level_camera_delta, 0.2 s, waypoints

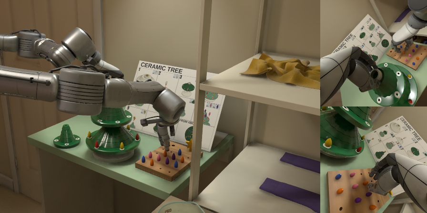R 34 586 1146, 14 98 11, -17 -8 98, 19, tips 16 33 134, 25 68 135, 7 68 135, -11 43 71. L -158 439 1204, 0 100 0, -82 0 -57, 31, tips 14 -25 134, 26 -72 135, 7 -73 134, -11 -46 60. Base. Camera 655, 1 36 93, 100 -2 0

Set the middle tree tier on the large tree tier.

R500500500500500500501t499500500i500500500m500500500r500500500 L502501499499500498485t500468489i497516495m500514494r500500500 B500500500
